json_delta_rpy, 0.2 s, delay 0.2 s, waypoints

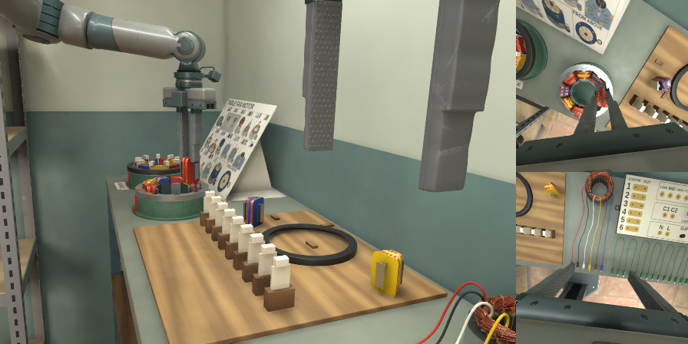R 467 -233 286, 0 0 -100, 0 -100 0, 128. L 509 535 145, 0 0 -100, 60 -80 0, 24. Base. Camera 286 -477 331, 36 91 -21, 93 -37 3

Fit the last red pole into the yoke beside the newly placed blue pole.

{"right": {"position": {"x": -0.2, "y": 0.0, "z": 0.1}, "rotation": {"roll": 0.1, "pitch": -0.1, "yaw": 0.0}}, "left": {"position": {"x": 0.1, "y": -0.2, "z": -32.1}, "grip": 0.00}, "base": {"forward": -0.2, "left": -0.2, "turn_left": 0.0}}
